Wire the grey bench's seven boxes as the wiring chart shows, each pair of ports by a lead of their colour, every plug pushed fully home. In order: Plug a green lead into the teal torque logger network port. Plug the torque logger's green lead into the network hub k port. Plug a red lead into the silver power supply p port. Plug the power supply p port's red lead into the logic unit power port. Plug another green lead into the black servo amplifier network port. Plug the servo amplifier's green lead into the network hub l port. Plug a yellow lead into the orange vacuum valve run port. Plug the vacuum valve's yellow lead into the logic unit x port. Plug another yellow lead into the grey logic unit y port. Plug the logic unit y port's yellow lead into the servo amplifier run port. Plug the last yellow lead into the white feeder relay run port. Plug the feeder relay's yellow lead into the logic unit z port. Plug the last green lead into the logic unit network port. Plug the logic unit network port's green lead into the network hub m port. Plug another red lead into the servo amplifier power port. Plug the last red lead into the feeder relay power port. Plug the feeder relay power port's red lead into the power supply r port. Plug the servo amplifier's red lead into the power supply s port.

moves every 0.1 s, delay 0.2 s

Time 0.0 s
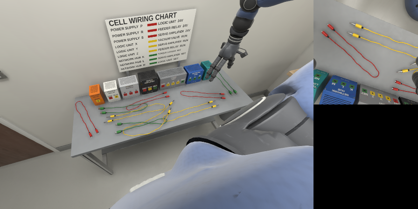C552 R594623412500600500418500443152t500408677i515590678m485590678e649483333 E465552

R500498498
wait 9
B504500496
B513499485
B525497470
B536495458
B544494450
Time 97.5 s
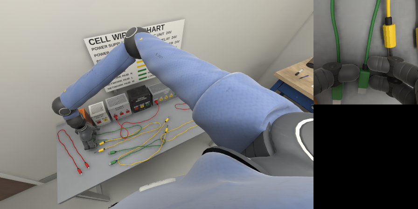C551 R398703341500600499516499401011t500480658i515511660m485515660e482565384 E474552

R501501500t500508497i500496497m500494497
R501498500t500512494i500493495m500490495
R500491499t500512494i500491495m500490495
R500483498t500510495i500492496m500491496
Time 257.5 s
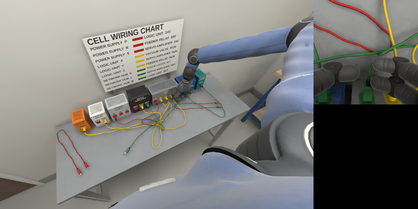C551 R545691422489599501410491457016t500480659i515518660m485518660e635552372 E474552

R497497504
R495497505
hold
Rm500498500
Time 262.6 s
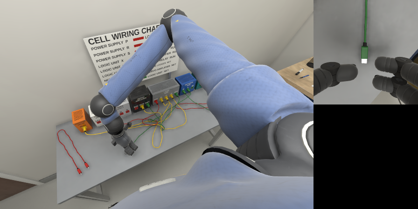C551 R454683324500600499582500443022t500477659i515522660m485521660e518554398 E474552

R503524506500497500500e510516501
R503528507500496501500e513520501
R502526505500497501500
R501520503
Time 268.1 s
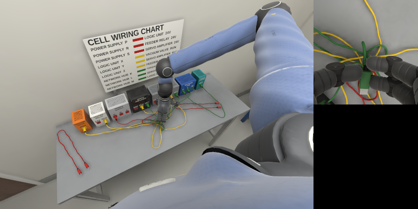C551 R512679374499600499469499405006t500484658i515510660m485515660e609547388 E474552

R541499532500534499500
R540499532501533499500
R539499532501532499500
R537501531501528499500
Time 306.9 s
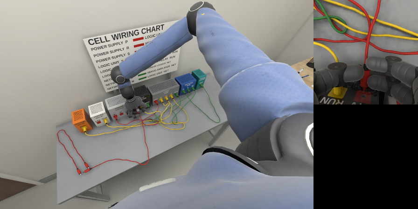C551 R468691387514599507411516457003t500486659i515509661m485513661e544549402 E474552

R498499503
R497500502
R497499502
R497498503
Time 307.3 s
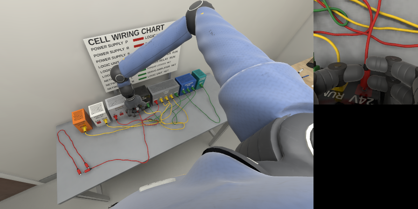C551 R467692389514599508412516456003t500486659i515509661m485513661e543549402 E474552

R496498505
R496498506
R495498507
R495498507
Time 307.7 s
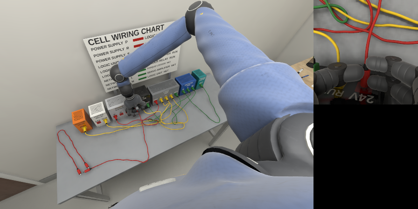C551 R466692391514599508412516456003t500486659i515509661m485513661e543549402 E474552

R496497505501500501500
hold
hold
R498498501
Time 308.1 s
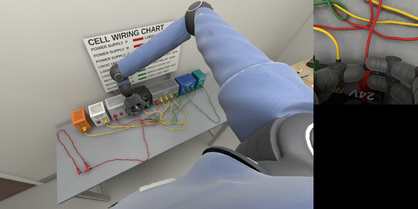C551 R465692392513599508412516456003t500486659i515509661m485513661e543549402 E474552

R499498498t500520487
R500498498t500514490i500490492m500487492
Rt500503496i500500497m500497497
Rt500495500i500508499m500504499
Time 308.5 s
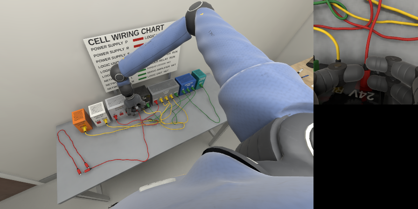C551 R465692392513599509412516456003t500486659i515509661m485513661e543549402 E474552

Rt500494500i500509500m500505500
Rt500494500i500508500m500505500
Rt500497500i500504500m500503500
Ri500501500m500501500
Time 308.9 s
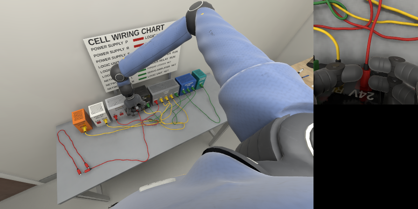C551 R466692391513599509412515456011t500483658i515515660m485516660e544549402 E474552

Rt500501500
R500495498m500499500
R500491496
R497486491500497500500
R493483485499493500500
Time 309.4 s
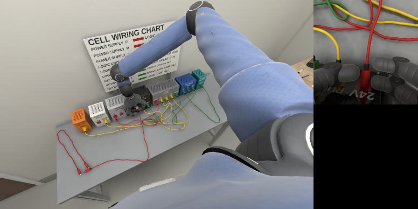C551 R466691391513599508412515456016t500480658i515519660m485519660e544549401 E474552

R483483474499484501500e486487499
R474485464499475501500t500496500i500503500m500504500
R470487459499468501500
R470490459498463501500
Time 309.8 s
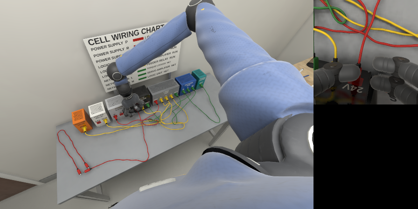C551 R462685385511599509418514445015t500481658i515519660m485518660e541544401 E474552

R473493462498460501500e474492496
R475496465498458501500e477492496
R476498467498457501500e480497496
R477499468498457500500e480497496
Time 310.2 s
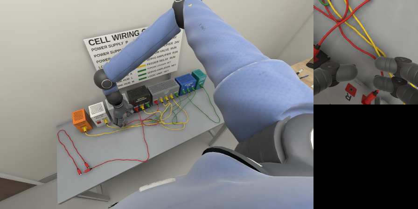C551 R449681368504599511460512409022t500477658i515521660m485522660e527541400 E474552

R477499469498457500500e479496495
R477498469498457500500e478496494
R477499468498457500500e476495493
R476498469498457500500
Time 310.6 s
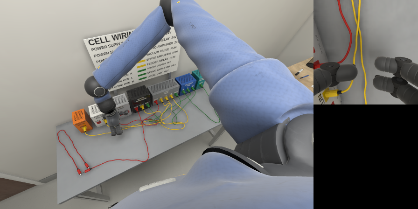C551 R438681354497600509525509404023t500477658i515522660m485522660e516538397 E474552

R477499469498457499500
R478499469498457499500
R477499469499457499500e467493486
R477499469499457499500e464491483
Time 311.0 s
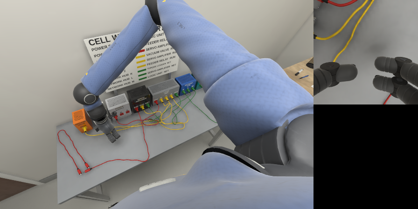C551 R428681340495600503580506440023t500477658i515522660m485522660e503535393 E474552

R476499469500458499500e463491481
R476499468500458499500e461492478
R474501466500458499500e459493475
R473503465500460499500e457495472
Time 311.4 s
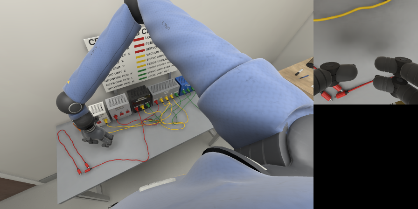C551 R418681327496600499600504502023t500477658i515522660m485522660e486531385 E474552

R474505465501467499500e460503473
R475508467501474499500e471523482
R479509472501481499500e482535490
R485506479500488500500e490531495
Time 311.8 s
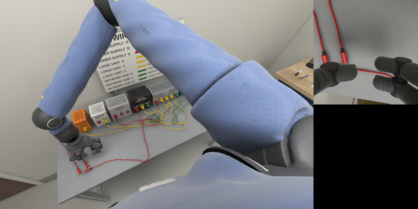C551 R406683312499600499581501558023t500477658i515522660m485522660e466529373 E474552

R493502489500494500500e495518497
R498500496
hold
hold
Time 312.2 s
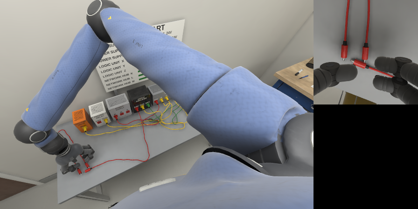C551 R399685304501600499567500574023t500477658i515522660m485522660e461540370 E474552

hold
hold
R500500500
hold
hold
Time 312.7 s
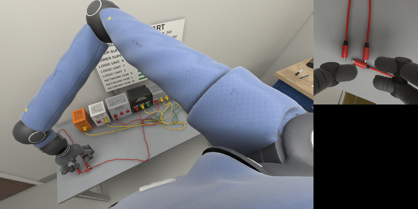C551 R399685303501600499567500574023t500477658i515522660m485522660e460540370 E474552

hold
R498508501499500502500
R495517503497500503500
R494524505495499504500
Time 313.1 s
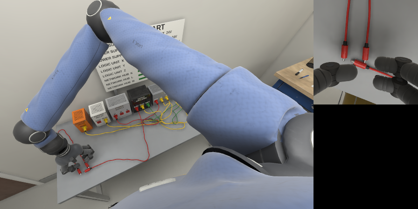C551 R399685303500600499567501574023t500477658i515522660m485522660e461540370 E474552

R494527506495500505500
R496523504497500504500
R498517500498500502500
R500512499
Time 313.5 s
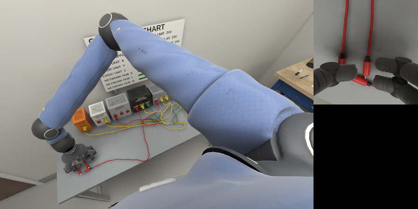C551 R396697306495600493567509574023t500477658i515522660m485522660e465550374 E474552

R500510498
R500507499
R500506499
R500504500t500500501
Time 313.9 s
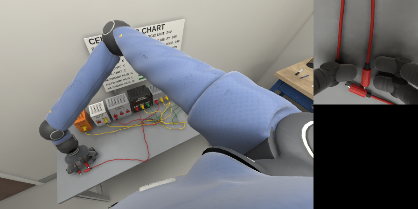C551 R396702306494599491567511574022t500477658i515522660m485522660e466555374 E474552

hold
Ri500501501
Rm500500501
R500503499i500501502
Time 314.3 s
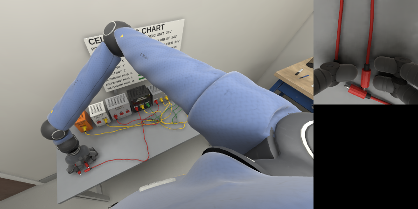C551 R396703306493599491567512574022t500477658i515521659m485521659e467556375 E474552

R500501499
R500499499t500504501i500497501m500497501
R500498499t500505500i500496500m500495500
Rt500505500i500495500m500495500
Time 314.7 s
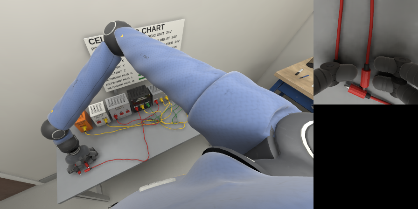C551 R396702306493599491567511574021t500477659i515520660m485521660e467556375 E474552

Rt500504500i500495500m500494500
Rt500503500i500495500m500495500
Rt500503500i500495500m500495500
Rt500504500i500495500m500495500
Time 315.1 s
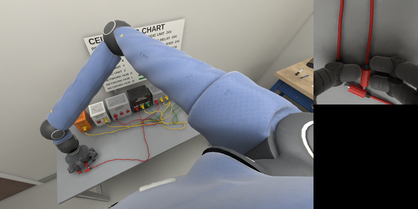C551 R396702306493599491567511574010t500483659i515515660m485515660e467556375 E474552

Rt500499500i500495500m500500499
Ri500495500
Rt500502499i500498499m500497499
Rt500505498i500498498m500496499
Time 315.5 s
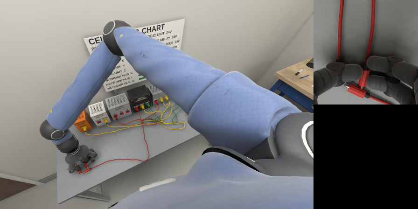C551 R396702306494599491567511574006t500483659i515510661m485512660e467556375 E474552

Ri500499498
hold
Rt500505498i500497498m500496498
Rt500505497m500495498
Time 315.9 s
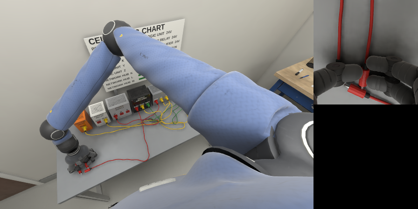C551 R396702306494599491567511574005t500484659i515510660m485512660e467556375 E474552

Rt500506497i500496498
hold
Rm500494497
Rt500507496i500495497m500493497
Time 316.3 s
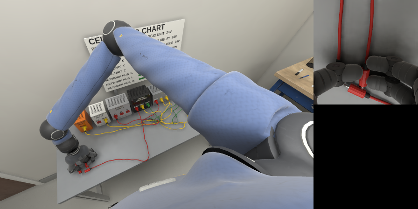C551 R396702306494599491567511574004t500484659i515510660m485512660e467556375 E474552

hold
R499497499t500508496i500494497
R499489499m500492496
R500481499t500509495i500493496
R501477499m500491496
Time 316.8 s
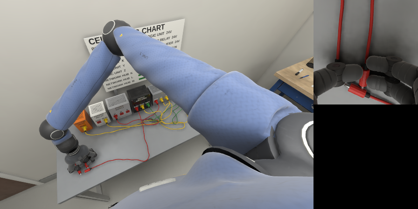C551 R396701306494599491567511574004t500485659i515510660m485512661e467555374 E474552

R500478498
R500485499t500510494i500492495m500490495
R500495499t500511494
Rm500489494
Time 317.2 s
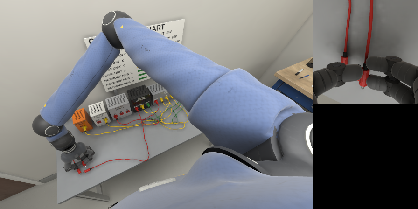C551 R396692306493599491567511574004t500485659i515510660m485512661e468549376 E474552

Rt500512493i500491495
hold
R500497500500502500500
R503489507500511500500t500513492i500490494m500488493
R505481515500522500500
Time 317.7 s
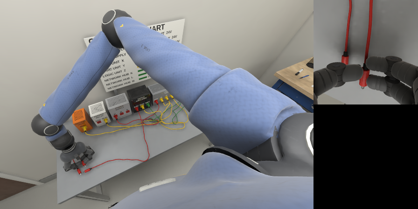C551 R396692306494599491567511574004t500485659i515509660m485512661e468548376 E474552

R507479520500532500500
R509482521499539500500e525498517
R507487520499543500500
R506491518500544500500
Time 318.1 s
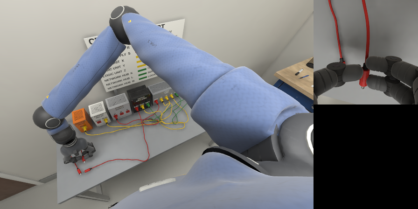C551 R398685312491599493586511549004t500485659i515509660m485512661e476547381 E474552

R505495516501545500500
R504498515501545500500
R504498515500544500500e508509504
R505499514500544500500
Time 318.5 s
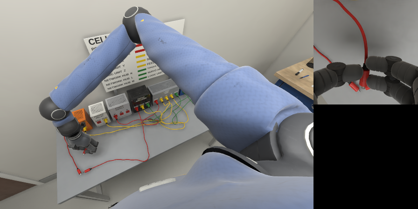C551 R401681321488599500598512484004t500485659i515509660m485512661e484550386 E474552

R505499514501544500500
R505500514502544500500
R504499515502545500500
R504499515501545500500e497504498
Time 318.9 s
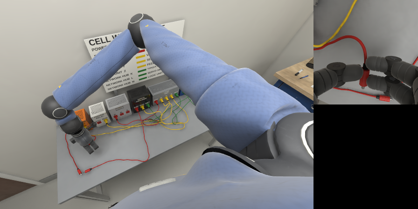C551 R404682328489599507565512425004t500485659i515509660m485512661e487555387 E474552

R504500514501544500500e488480495
R504500515502542499500e482467493
R504500514501540499500e488479494
R505501515501538500500
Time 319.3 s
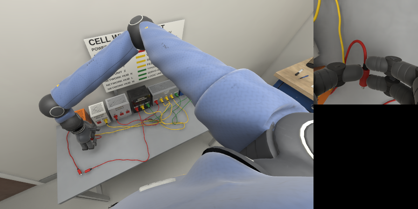C551 R406682336496599513503513401003t500485659i515509660m485512661e485554386 E474552

R505502516501537500500
R505504517501537499500e497497499
R505507519501536499500
R503510520501532499500e497493499
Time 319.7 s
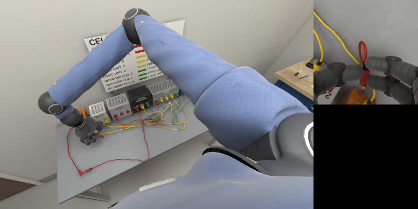C551 R409683343505599514446514417003t500485659i515509660m485512661e484551386 E474552

R501514518501521500500e497497499
R496513516501510500500
R496513511
R496508508
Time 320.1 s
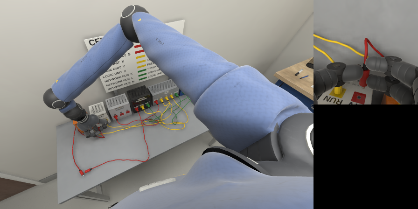C551 R410688352511599512415516450003t500485659i515509660m485512661e482548385 E474552

R498505503
hold
hold
hold
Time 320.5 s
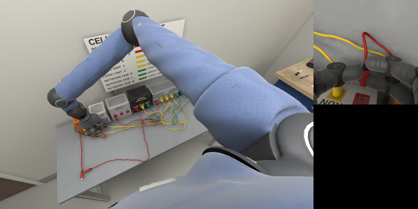C551 R409692356512599511414516452003t500485659i515509660m485512661e482551384 E474552

R499499499
hold
R498498498
hold
hold
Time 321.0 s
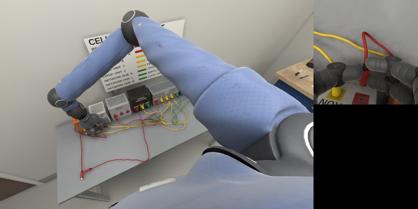C551 R409692356512599511414516452003t500485659i515509660m485512661e482551384 E474552

R500499499
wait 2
R498499502501501501500
R497499506
R497499508501501500500
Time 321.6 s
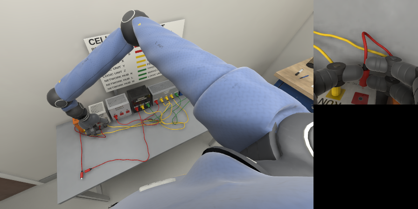C551 R408692356512599511414516452003t500485659i515509660m485512661e482551384 E474552

R497499507501501500500
R497499504
R497499503
R497499503
